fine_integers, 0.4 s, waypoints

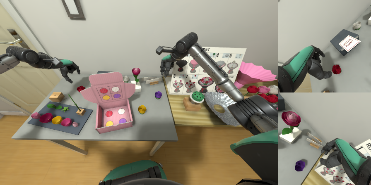R 560 -287 146, -13 -3 -99, 99 -5 -12, 18, tips 15 30 124, 24 62 126, 6 64 125, -10 41 66, -21 39 60. L 652 240 129, 7 -3 -100, -91 42 -7, 40, tips 15 -9 125, 15 -84 125, 6 -44 74, -10 -40 66, -21 -39 60. Base. Camera 148 -19 488, 64 -18 -75, -23 -97 4
56040,-28720,14624,-22195,-21244,1755,1759,1526,3017,12445,2367,6193,12556,598,6359,12532,-976,4051,6616,-2112,3899,5980,65219,24021,12929,-16743,26107,-976,3966,1532,-930,12456,1545,-8418,12531,613,-4375,7439,-962,-4010,6627,-2084,-3897,5960,0,0,0

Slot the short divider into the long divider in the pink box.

63962,-25048,10529,-22094,-20393,1948,1056,1475,3096,12493,2356,6261,12577,602,6221,12557,-971,4023,6566,-2128,3901,5947,65191,23998,12952,-16742,26112,-989,3982,1537,-919,12455,1548,-8438,12532,615,-4379,7446,-970,-3949,6620,-2060,-3896,5975,8,-10,-2
